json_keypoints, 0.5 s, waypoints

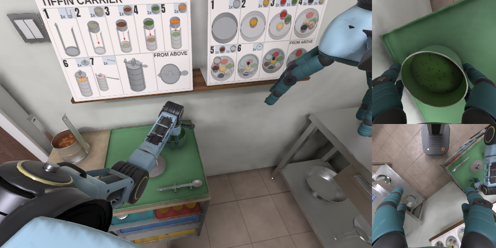R 411 -27 1306, 0 0 -100, 0 100 0, 112, tips 19 -66 131, 19 66 131, -19 66 131, -19 -66 131. L 555 374 824, 20 17 -97, -88 -40 -25, 112, tips 19 61 130, 19 -69 129, -19 -68 129, -19 61 131. Base. Head 31 47. Camera 122 42 1487, 58 36 -73, 52 -85 0
{"right": {"points": [411.0, -27.2, 1426.3, 410.7, -93.2, 1306.4, 410.7, 38.5, 1306.2], "thumb": [18.6, -65.8, 131.2], "index": [18.6, 65.7, 131.2], "middle": [-18.6, 65.7, 131.2], "ring": [-18.6, -65.7, 131.2]}, "left": {"points": [531.2, 354.4, 939.7, 496.7, 347.7, 807.4, 612.6, 401.0, 840.0], "thumb": [18.8, 61.4, 130.4], "index": [18.6, -68.7, 129.2], "middle": [-18.6, -68.4, 129.1], "ring": [-18.6, 61.5, 130.7]}, "base": [0.0, 0.0, 0.000], "head": [0.548, 0.818]}

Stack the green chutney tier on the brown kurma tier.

{"right": {"points": [411.0, -26.8, 1427.0, 410.8, -92.8, 1307.1, 410.8, 38.9, 1306.9]}, "left": {"points": [512.2, 366.3, 959.7, 486.3, 363.5, 829.8, 585.1, 408.9, 857.6], "thumb": [18.8, 41.1, 134.7], "index": [18.6, -34.7, 135.6], "middle": [-18.6, -35.1, 135.4], "ring": [-18.6, 31.1, 135.0]}, "base": [0.1, 0.0, 0.000]}
